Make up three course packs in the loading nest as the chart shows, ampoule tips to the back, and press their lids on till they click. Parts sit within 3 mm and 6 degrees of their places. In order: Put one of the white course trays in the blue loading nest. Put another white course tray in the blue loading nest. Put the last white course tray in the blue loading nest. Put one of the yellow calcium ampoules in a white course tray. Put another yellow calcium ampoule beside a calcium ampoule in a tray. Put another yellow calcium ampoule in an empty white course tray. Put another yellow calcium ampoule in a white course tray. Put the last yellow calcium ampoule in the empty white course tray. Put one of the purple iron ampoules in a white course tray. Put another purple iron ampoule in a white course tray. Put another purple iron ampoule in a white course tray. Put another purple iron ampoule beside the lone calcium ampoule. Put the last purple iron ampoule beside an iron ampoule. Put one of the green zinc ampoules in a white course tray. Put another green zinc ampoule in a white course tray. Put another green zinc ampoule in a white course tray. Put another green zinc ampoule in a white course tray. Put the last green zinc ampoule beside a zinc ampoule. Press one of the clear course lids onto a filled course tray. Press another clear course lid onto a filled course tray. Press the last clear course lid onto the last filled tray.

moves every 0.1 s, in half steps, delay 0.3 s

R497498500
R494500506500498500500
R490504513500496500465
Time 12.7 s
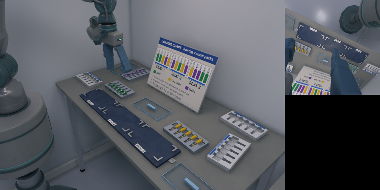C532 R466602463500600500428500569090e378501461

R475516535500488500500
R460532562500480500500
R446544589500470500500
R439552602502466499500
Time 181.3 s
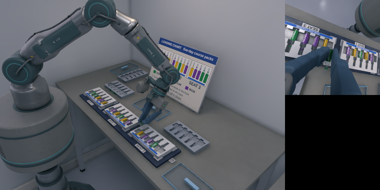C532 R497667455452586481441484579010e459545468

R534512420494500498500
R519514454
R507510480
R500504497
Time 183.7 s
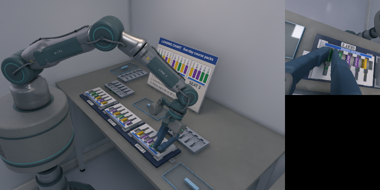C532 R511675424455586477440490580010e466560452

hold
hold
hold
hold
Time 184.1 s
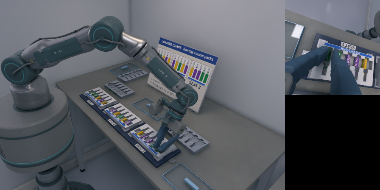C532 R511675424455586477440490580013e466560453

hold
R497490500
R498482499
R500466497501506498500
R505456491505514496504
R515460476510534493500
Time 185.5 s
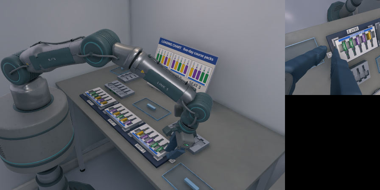C532 R525667408476594524512479597017e461567429

R549498436497584470500
R541508447494570475500
R528516462493550481500
R514518480495528491500
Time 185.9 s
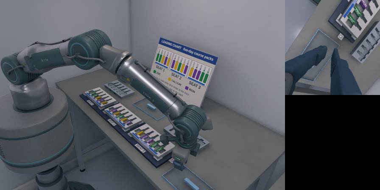C532 R535667396508595529556472578017e456564422

R504514491498512496500
hold
R497502501
hold
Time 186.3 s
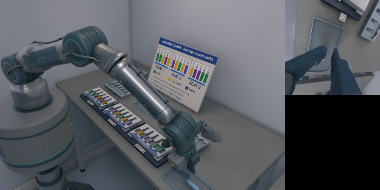C532 R540671389525594521574467558017e453561419

hold
R501498491
R506500483498500499500
R508506475
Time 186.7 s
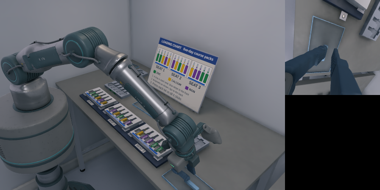C532 R540672389526594520574467558017e453561419

R509508477
R504508486
R500506496
R497514501
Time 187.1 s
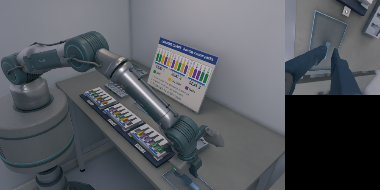C532 R542673386526595520574468559017e454564418

R497524501
R497526501
R498520499
R497512498
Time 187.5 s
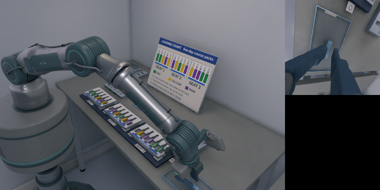C532 R542676385526595520574467559017e455568417

R496506500500500500492
R496502500
hold
hold
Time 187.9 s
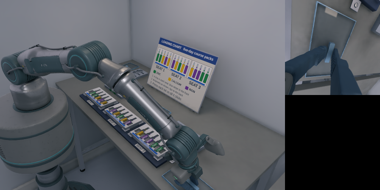C532 R542680384526595520574467559017e455571416

hold
hold
R497496501498500499495
R497488501498500499504
R496478502
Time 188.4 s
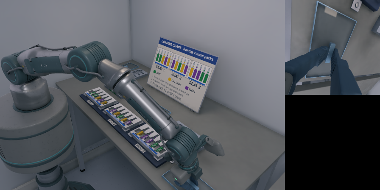C532 R542681384526595520574467559013e456571416

R489454514
R477436533
R459430564
R444444592
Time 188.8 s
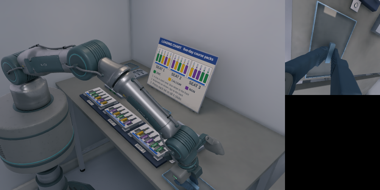C532 R542679385526595519574468559012e455570417

R433466611
R429484618503498502500
R428496620
R427498620
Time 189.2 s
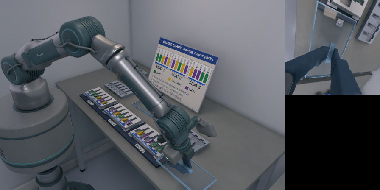C532 R534666399527594519574467559012e449546427

R428500618
R431500613
R444506592
R458512568
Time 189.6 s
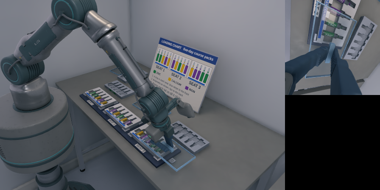C532 R519666423526594520574467559012e443532439

R475514537
R489510514502500501500
hold
hold
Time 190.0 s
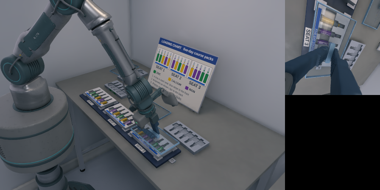C532 R510667439526595520574468559012e441528445

hold
R496504500
R495512497501502498500
R495516497
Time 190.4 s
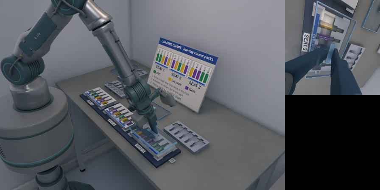C532 R509669441525595520574468559012e442528445

R496514500
R497512501
R497510501
R497510501
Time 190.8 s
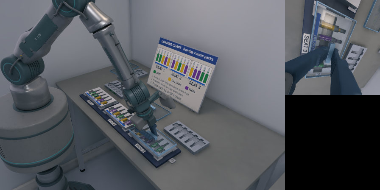C532 R508671441526594521575467558012e443529445

R499512502
R499514502
R499518502500500500500
R499520502
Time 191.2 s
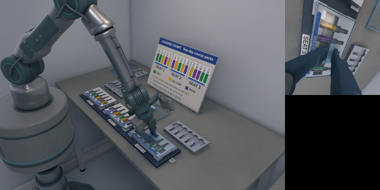C532 R509674441526594520574467558012e444531444

hold
R499508502
R497500501500500500510
R497498501500500500505
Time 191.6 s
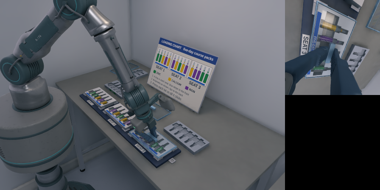C532 R508674441527594520574466558012e445532444

hold
hold
hold
hold
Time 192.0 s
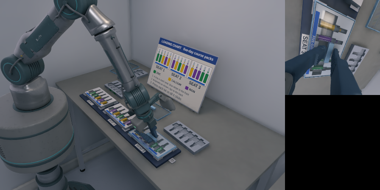C532 R509674441526594520574467558017e444531444

R497490501
R497480501500498500500
R496460507500492500500
R496448514498482499500
R496452533498462499500
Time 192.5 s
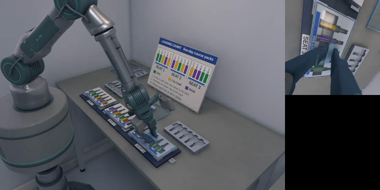C532 R509674441526594520574467558017e444531444

R496468548500440500500
R495484560502424501500
R495492564501416501500
R494496566500414500500
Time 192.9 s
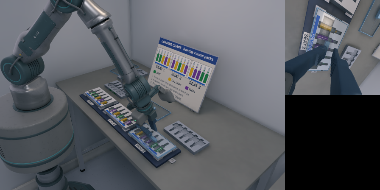C532 R508665445522594524562467571017e441526448

R493496565500414500500
R492498564500416500500
R492498562500416500500
R493498562500416500500
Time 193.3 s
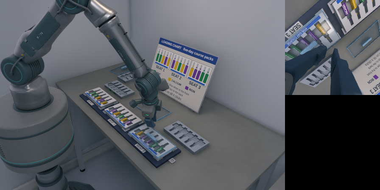C532 R508663458505595532512467594017e445530453

R494498562500414502500
R495496559500414500500
R496498560500416500500
R497496558500416500500
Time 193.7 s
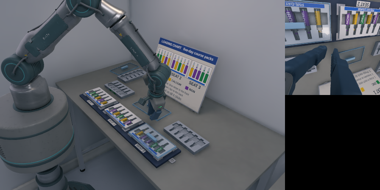C532 R507664470488595530463468587017e449533459

R497498560499416501500
R498496558500416500500
R498498557500416500500
R500496556500416500500
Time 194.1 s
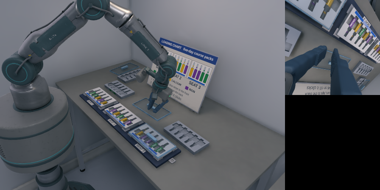C532 R507664482472595517420467550017e454538470

R501498557500416500500
R502504556500416498500
R502510552498420498500
R502524544498436500500
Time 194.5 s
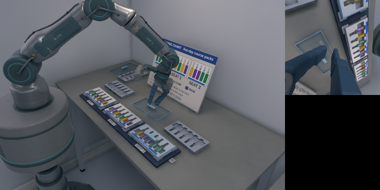C532 R507663493467594499406467495017e455541483

R502538533500454500500
R501536516500476500500
R499522506501490498500
R497508501
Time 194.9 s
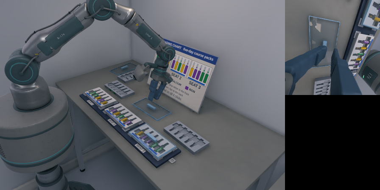C532 R508667505474594480424467443017e455546496

hold
hold
R491502496
R485508494
